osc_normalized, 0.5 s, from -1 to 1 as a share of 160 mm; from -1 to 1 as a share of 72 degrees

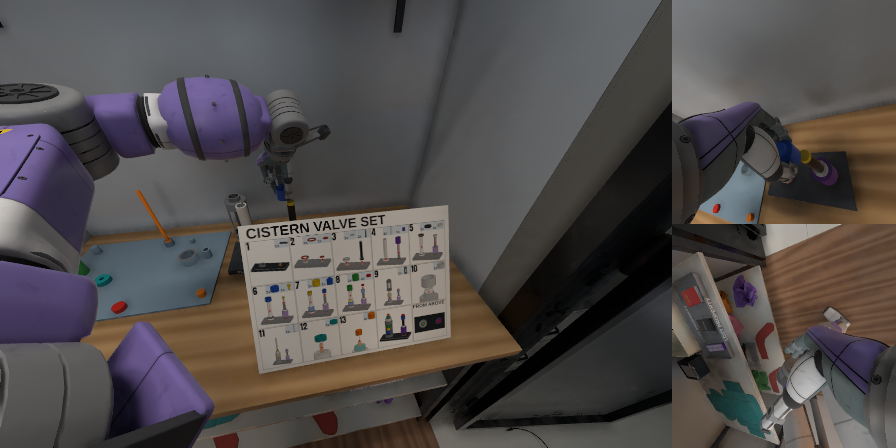R 140 -107 677, 11 99 -12, 17 -14 -97, 96, tips 15 -12 123, 21 106 124, 4 106 125, -13 107 122. L 497 460 1050, 0 0 -100, -30 -95 0, 29, tips 16 -23 125, 25 -67 126, 6 -67 125, -10 -43 56. Base. Head 35 37. Camera 154 50 1338, 65 45 -61, 57 -82 0

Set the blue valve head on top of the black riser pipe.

[0.000, 0.000, 0.000, 0.000, 0.000, 0.000, -1.00, 0.000, 0.000, 0.000, 0.000, 0.000, 0.000, 0.000, 0.000, 0.000, 0.000, 0.000, 0.000, 0.064, -0.022, -0.048, -0.033, -0.099, 0.000, 0.71, 0.000, 0.000, 0.000, 0.000, 0.000, 0.000, 0.000, 0.000, 0.000, 0.000, 0.000, 0.000, 0.000, 0.000, 0.000, 0.000, 0.000]
